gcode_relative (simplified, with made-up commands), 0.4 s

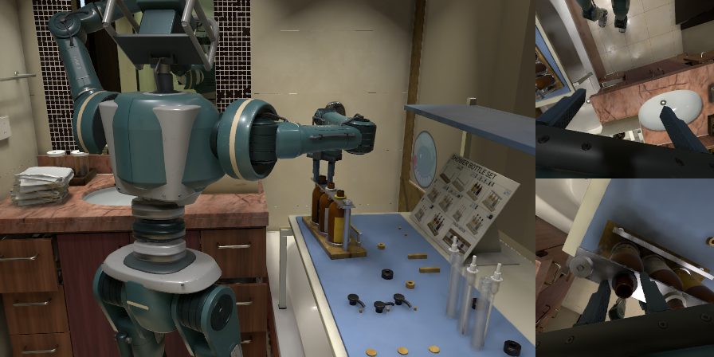R 568 -212 1039, 1 1 -100, -25 -97 -1, 44. L 346 231 1414, 0 0 -100, 0 100 0, 110. Base. Camera -816 -667 1462, 87 41 -28, 43 -90 0

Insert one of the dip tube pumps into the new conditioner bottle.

T1 G91 G1 X-0.9 Y-2.0 Z14.7 A0.0 B0.0 C0.0 S47.1
